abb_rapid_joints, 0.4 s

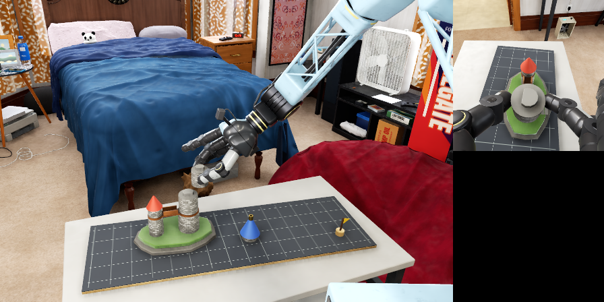R joints -8 45 18 101 -124 -48 141, 635 445 213, -22 74 -64, 96 28 0, 40, tips 0 -33 175, 30 103 173, 0 29 178, -30 99 175. Torso joints 563. Camera -224 386 706, 89 -1 -45, 0 -100 2
MoveAbsJ [-7.7,44.5,17.8,100.9,-124.5,-47.7,140.8], vmax, fine, tool0;
g_MoveTo 39.6;
Set_thumb [0.0,-33.5,175.4];
Set_index [30.3,102.9,173.5];
Set_middle [0.0,29.4,177.7];
Set_ring [-30.3,99.4,174.9];
Set_torso [563.4];

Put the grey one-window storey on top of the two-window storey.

MoveAbsJ [-10.1,47.1,18.4,96.7,-129.0,-50.4,142.2], vmax, fine, tool0;
g_MoveTo 24.6;
Set_thumb [0.0,-26.2,173.8];
Set_index [30.3,107.8,170.1];
Set_middle [0.0,18.4,175.0];
Set_ring [-30.3,99.2,174.9];
